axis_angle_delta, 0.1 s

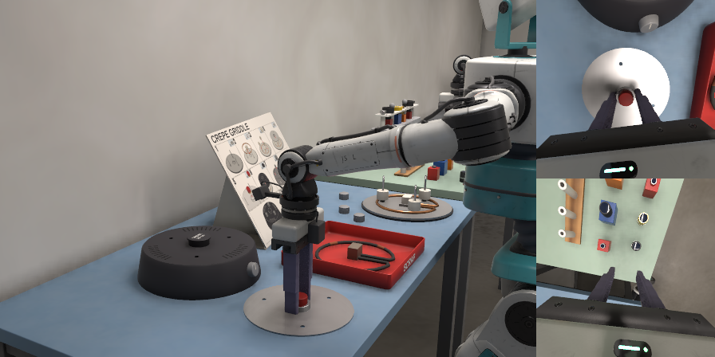R 352 -472 138, 0 0 -100, -98 -19 0, 50. L 261 577 16, 0 0 -100, 18 -98 0, 44. Base. Camera -293 1393 502, 59 -77 -25, -79 -61 0

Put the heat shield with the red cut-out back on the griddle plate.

left position: 0.0 0.0 0.9; rotation: -0.28 -0.93 -0.23 0.1; gripper: 3.4
base: 0.0 0.0 0.0
